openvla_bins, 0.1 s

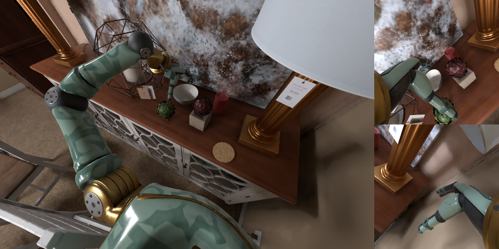R 460 84 254, 0 57 82, 48 -72 50, 81, tips 13 -10 103, 18 89 104, 3 90 105. L -22 -127 464, 9 64 76, -59 65 -48, 81, tips 13 25 95, 18 -101 97, 3 -101 98. Camera 1469, 0 -57 -82

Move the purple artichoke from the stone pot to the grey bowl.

128 128 128 128 128 128 255 128 128 128 128 128 128 128 128 128 141 126 137 125 135 130 255 128 127 128 128 128 128 128 128 128
